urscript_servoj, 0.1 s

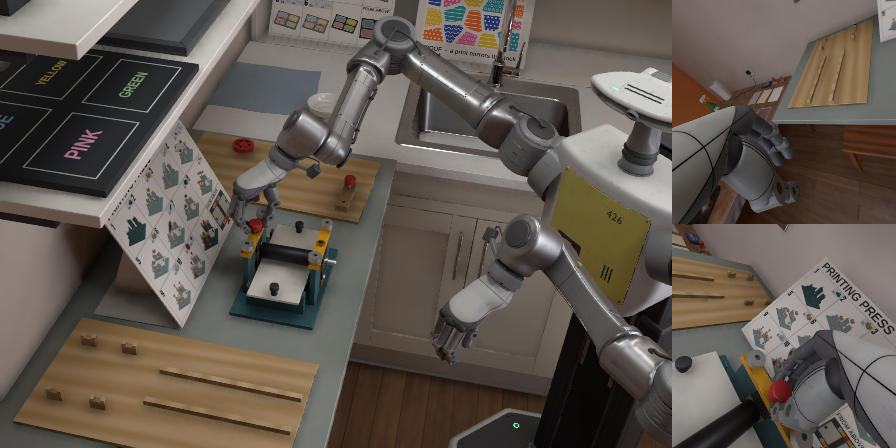R joints 96 94 -104 117 65 -53 70, 633 -465 148, -1 0 -100, 96 -27 -1, 21, tips 16 32 134, 27 71 135, 7 68 134, -11 45 61. L joints 82 50 -63 140 62 -101 101, 526 57 184, 0 -1 -100, -100 2 0, 30, tips 15 -28 134, 25 -74 135, 7 -73 135, -11 -74 131. Torso joints 727. Base. Camera 1345 787 1235, -48 -64 -60, -83 56 6
servoj([1.6753, 1.6328, -1.8156, 2.0344, 1.1388, -0.9304, 1.2242]) # right
rq_move(203) # right
set_thumb([0.016, 0.032, 0.134]) # right
set_index([0.027, 0.071, 0.135]) # right
set_middle([0.007, 0.068, 0.134]) # right
set_ring([-0.011, 0.045, 0.061]) # right
servoj([1.4399, 0.8704, -1.1050, 2.4366, 1.0769, -1.7664, 1.7591]) # left
rq_move(182) # left
set_thumb([0.015, -0.028, 0.134]) # left
set_index([0.025, -0.074, 0.135]) # left
set_middle([0.007, -0.073, 0.135]) # left
set_ring([-0.011, -0.074, 0.131]) # left
set_torso([0.727])
set_base([0.000, 0.000, 0.0000])

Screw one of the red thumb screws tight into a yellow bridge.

servoj([1.7137, 1.5188, -1.8408, 2.0359, 1.0930, -1.2719, 1.7633]) # right
rq_move(240) # right
set_thumb([0.017, 0.050, 0.129]) # right
set_index([0.025, 0.060, 0.132]) # right
set_middle([0.007, 0.062, 0.132]) # right
set_ring([-0.011, 0.047, 0.060]) # right
servoj([1.4384, 0.8705, -1.1057, 2.4340, 1.0752, -1.7643, 1.7566]) # left
set_base([0.000, 0.000, 0.0001])
